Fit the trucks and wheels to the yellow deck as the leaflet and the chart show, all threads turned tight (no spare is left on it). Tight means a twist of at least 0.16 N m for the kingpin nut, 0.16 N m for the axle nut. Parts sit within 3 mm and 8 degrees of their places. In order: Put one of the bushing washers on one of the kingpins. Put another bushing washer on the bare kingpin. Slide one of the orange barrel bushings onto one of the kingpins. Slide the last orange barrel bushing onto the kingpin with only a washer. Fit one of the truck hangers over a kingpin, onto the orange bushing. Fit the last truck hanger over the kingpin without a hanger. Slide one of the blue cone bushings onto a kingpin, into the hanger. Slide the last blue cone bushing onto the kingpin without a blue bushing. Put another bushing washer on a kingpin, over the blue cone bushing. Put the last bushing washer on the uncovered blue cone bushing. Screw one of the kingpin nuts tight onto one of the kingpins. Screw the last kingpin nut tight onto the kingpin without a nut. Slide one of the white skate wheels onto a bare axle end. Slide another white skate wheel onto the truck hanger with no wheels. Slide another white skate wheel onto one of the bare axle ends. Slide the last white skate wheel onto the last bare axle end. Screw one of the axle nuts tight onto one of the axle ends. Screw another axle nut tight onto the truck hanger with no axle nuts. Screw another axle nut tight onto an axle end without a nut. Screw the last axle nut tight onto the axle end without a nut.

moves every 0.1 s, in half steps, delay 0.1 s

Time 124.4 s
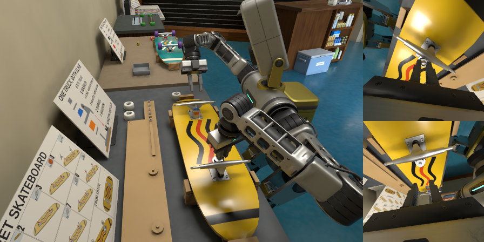C534 R514610473510579439599500517029e541583568 L530624385496597526413509452013e581597325

hold
hold
L494498508
L489498516
L491502516
L497508508
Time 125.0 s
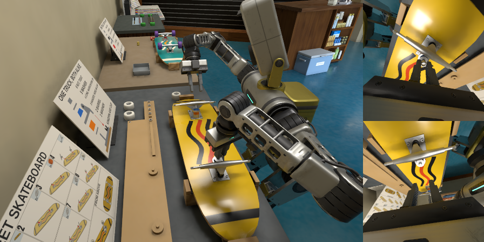C534 R514610473510579439599500517029e541583568 L529624386496597525413509452013e579595325

L499512502
L499512502
L499514504
L499514504
hold
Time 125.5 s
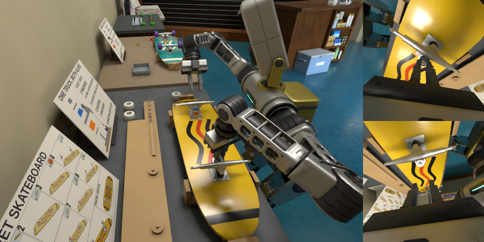C534 R514610473510579439599500517029e541583568 L528627388496597526413509452013e579595325

hold
hold
L502504501499516504500
L502504501498534510500
L502504501498550513500
L502504501498556513500
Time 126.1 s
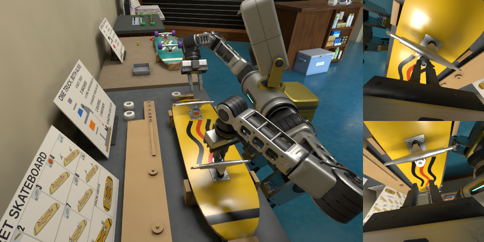C534 R514610473510579439599500517029e541583568 L528627388495597525408505462013e579596325

L502504501497558515500
L502504501497556515500
L502504501498546510500
L502502501500532507500
L502500501499518504500
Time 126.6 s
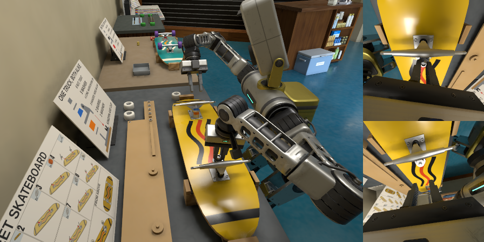C534 R514610473510579439599500517029e541583568 L528627388495597525400493506013e578597325

L501496498
L501494498
hold
hold
L500500500
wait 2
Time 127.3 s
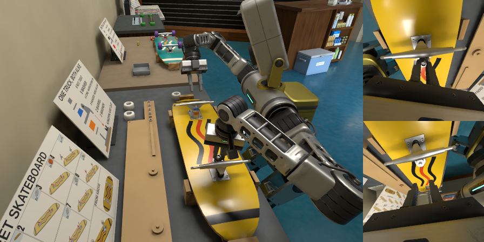C534 R514610473510579439599500517029e541583568 L528627388495597526402491517013e578597325

hold
L500500500500500500510
L500500500500500500504
L502500501501494498500
L502500501500476493500
L502502504501460488500
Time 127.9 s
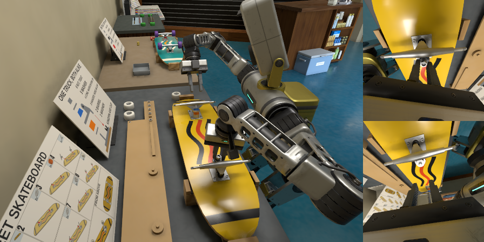C534 R514610473510579439599500517029e541583568 L528627388495596526401492513017e578597325

L501506506501456488500
L502506511502462490500
L505498525502478494500
L503494534
L494496523
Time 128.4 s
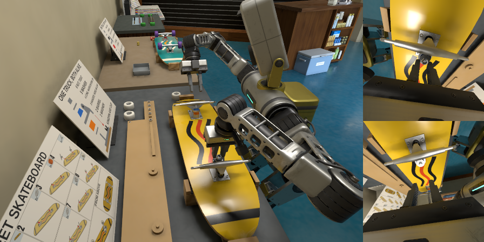C534 R514610472510579439599500517029e541583568 L528627392495597525402500483018e577595325

L483502496
L488508465
L504510456
L513510467
L516502499
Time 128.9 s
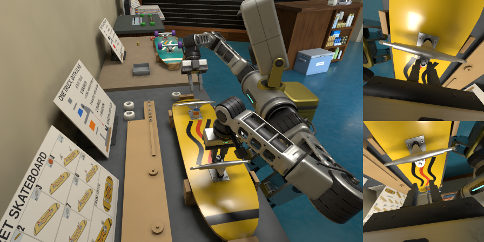C534 R514610473510579439599500517029e541583568 L527628388496596526401500483017e578597325

L511490534
L503486546
L491492530e477468508
L484500499e496488502
L489508466
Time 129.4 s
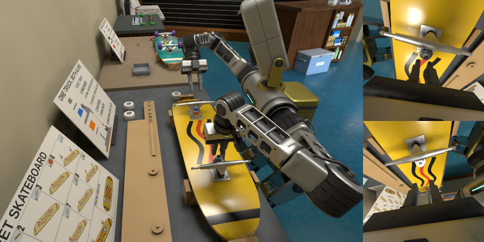C534 R514610473510579439599500517029e541583568 L528627393495597525401500483017e575593326

L504512456
L514510469
L512502496
L509492533
L498488545
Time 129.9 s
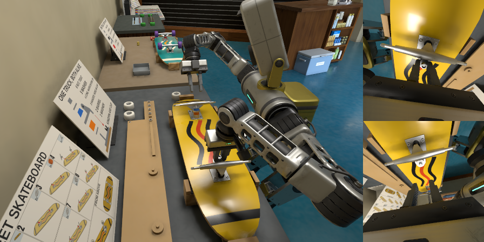C534 R514610472510579439599500517029e541583568 L529628388495597526402500483018e579598325

L490492532
L483500500
L489508466
L504510456
L513510467
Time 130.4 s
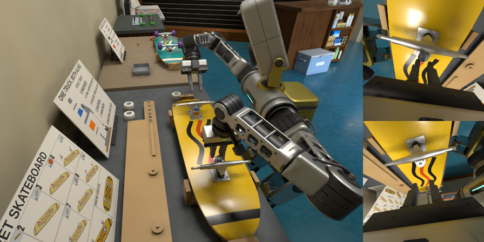C534 R514610473510579439599501517029e541583568 L527628390496596526401501483019e576595326

L512502496
L509492533
L498486545
L490492529
L484500499
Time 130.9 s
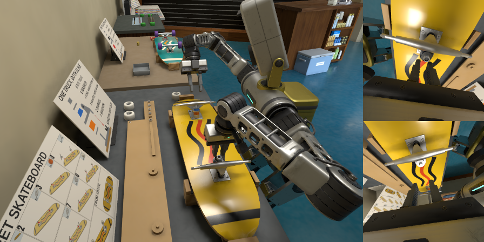C534 R514610473510579439599500517029e541583568 L528627393495597525401500483017e576594326

L489508466
L504510456
L513510467
L512502496
L509492533e487476505
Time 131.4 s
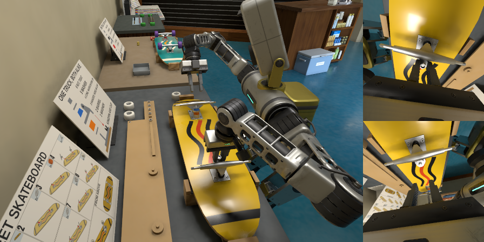C534 R514610472510579439599500517029e541583568 L528629387496596526401500483017e579598325

L498486545e473458511
L490492532e473466511
L484498509e487484505
L487502498
hold
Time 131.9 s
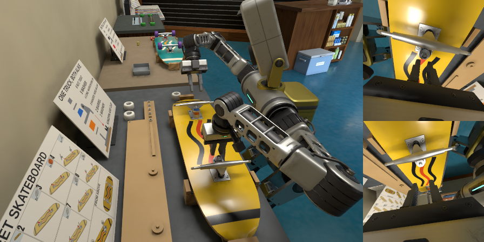C534 R514610473510579439599500517029e541583568 L526627393496597525401500483017e574592326

R500500500
hold
L501502491
L503506468
L508510457
L513510467
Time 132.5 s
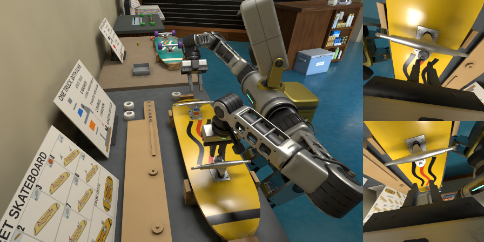C534 R514610473510579439599500517029e541583568 L526627392496597526401500483017e576594326

L512502496
L509492533
L499486543
L490492529
L484500499
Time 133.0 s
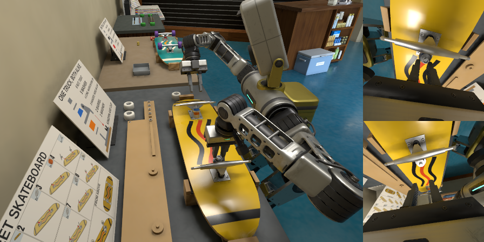C534 R513610472510579439599500517029e541583568 L528628391495597525401499483018e576594326

L489510466
L504510456
L513510467
L511502498
L507492532
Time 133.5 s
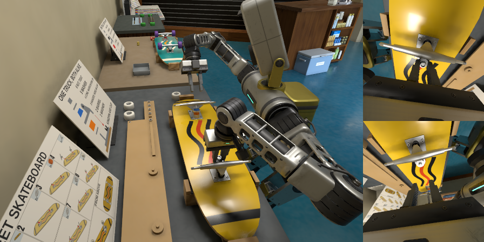C534 R514610472510579439599500517029e541583568 L528629387496596526401500483017e579598325

L500486546
L490492529
L484500499
L489508466
L504510456
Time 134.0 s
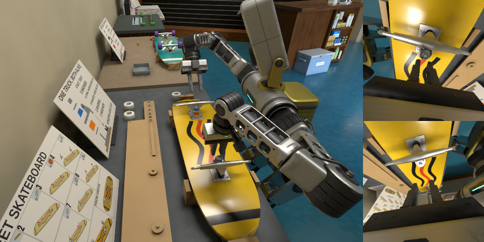C534 R514610473510579439599500517029e541583568 L527627393496597525401500483017e574593326

L512508469
L511502498
L509492533e489472505
L499486543
L490492529
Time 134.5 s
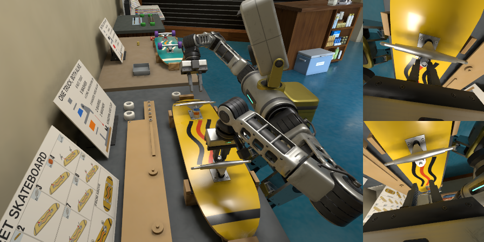C534 R514610472510579439599500517029e541583568 L528628390495597526402499483019e578596325

L484502499
L489510466
L504510456
L513508467
L512502496
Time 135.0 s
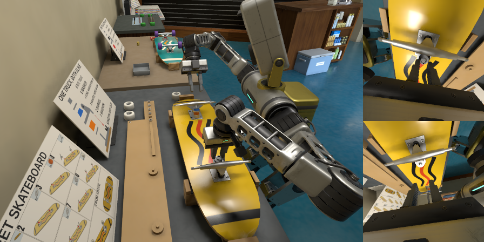C534 R514610473510579439599501517029e541583568 L528628389496596526401501483019e578596325

L509490533
L498486545
L490492532
L484500499
L488508465
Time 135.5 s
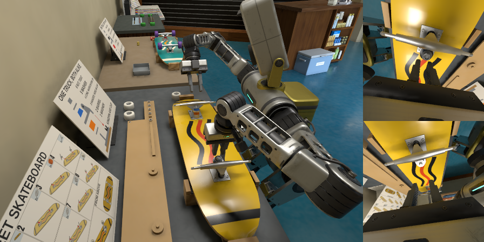C534 R514610473510579439599500517029e541583568 L528627393495597525401500483017e575593326

L504510456
L514510469
L512502496
L507492532
L501486544
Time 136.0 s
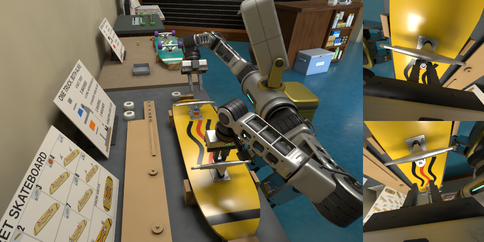C534 R514610472510579439599500517029e541583568 L528629387495596526401500483018e579598325

L490492529
L484500499
L489510466
L504510456
L513510467
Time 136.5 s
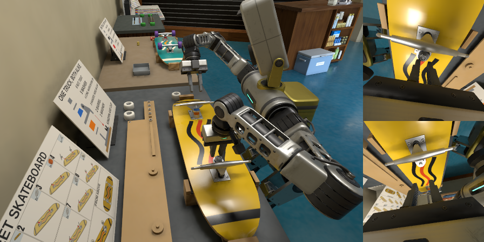C534 R514610473510579439599500517029e541583568 L527627391496596526401500483019e576595325

L511502498
L507492532e485474507
L500486546e473458511
L490490532e477468508
L483498507
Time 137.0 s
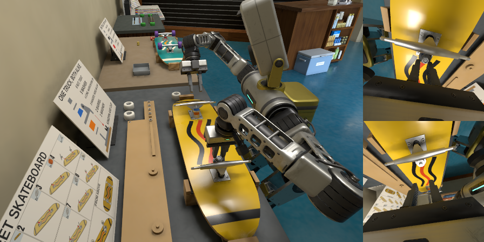C534 R514610472510579439599500517029e541583568 L528627392496597525401500483017e576594326

hold
L496502499
hold
hold
L501504474
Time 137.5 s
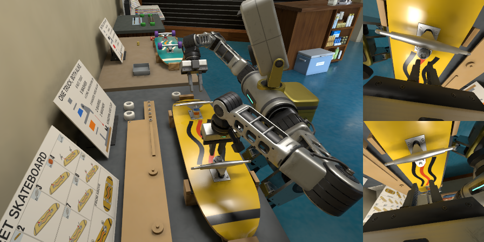C534 R514610473510579439599500517029e541583568 L526627393496597525401500483017e574592326

L505510455
L515510464
L520510470
L515502496
R501500496 L503490531
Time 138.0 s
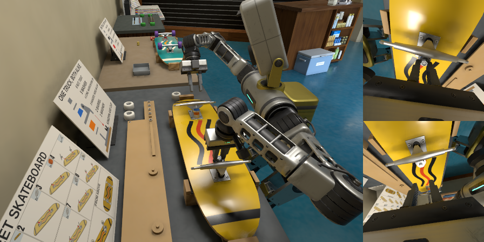C534 R514610472510579439599500516029e541583568 L528628388495596527402500482018e579598325

L494490537
L485496514
L486506478
R500500500 L498510460501496498500
L508506474502476494500
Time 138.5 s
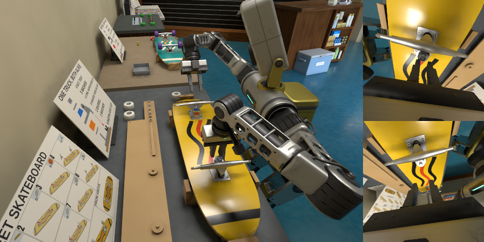C534 R514610473510579439599500517029e541583568 L527628391496596527401501483018e575594326

L505504482498452489500
L501502496500434483500e502492501
L499500502501428481500
L499500502502452487500
L500500500501482496500
